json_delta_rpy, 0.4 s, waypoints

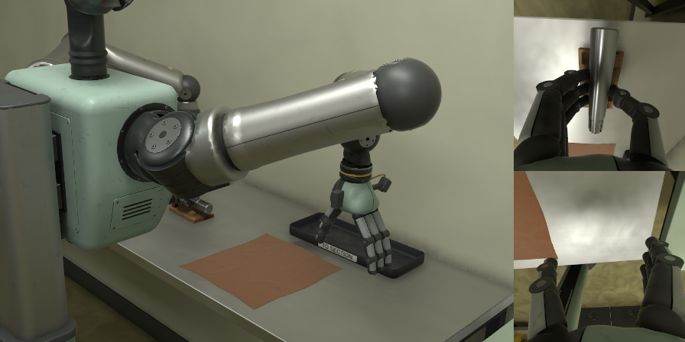R 418 -303 175, -1 1 -100, -2 -100 -1, 126, tips 0 -75 145, 23 74 147, 0 74 147, -23 74 147. L 544 362 46, 1 0 -100, 100 -4 1, 23, tips 0 20 144, 23 -20 146, 0 -20 147, -23 -20 147. Base. Camera -534 -1041 759, 65 68 -34, 73 -69 1

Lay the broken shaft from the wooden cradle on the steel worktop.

{"right": {"position": {"x": -1.6, "y": -0.7, "z": 0.2}, "rotation": {"roll": 0.1, "pitch": -0.1, "yaw": 0.0}}, "left": {"position": {"x": -19.1, "y": -48.9, "z": 49.0}, "rotation": {"roll": -0.2, "pitch": -0.3, "yaw": 0.5}, "grip": 0.06, "thumb": {"thumb_x": 0.0, "thumb_y": -25.2, "thumb_z": -12.0}, "index": {"index_x": 0.0, "index_y": 14.8, "index_z": -4.7}, "middle": {"middle_x": 0.0, "middle_y": 14.9, "middle_z": -4.9}, "ring": {"ring_x": 0.0, "ring_y": 14.2, "ring_z": -4.6}}, "base": {"forward": -0.1, "left": 0.2, "turn_left": 0.0}}
